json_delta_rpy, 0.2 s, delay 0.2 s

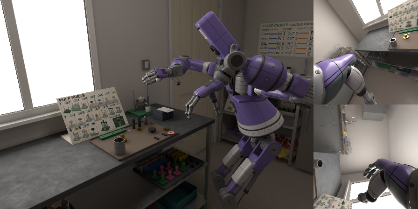R 557 -53 353, 89 -4 -44, 26 85 46, 54, tips 15 12 124, 24 81 125, 6 81 126, -10 40 66. L 329 452 321, 0 0 -100, -100 -9 0, 96, tips 15 12 123, 21 -106 124, 4 -106 125, -13 -107 122. Base. Camera 518 1264 611, -1 -96 -29, -100 2 -3

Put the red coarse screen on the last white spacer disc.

{"right": {"position": {"x": -21.7, "y": -5.9, "z": -27.6}, "rotation": {"roll": 8.1, "pitch": 14.2, "yaw": -10.1}}}
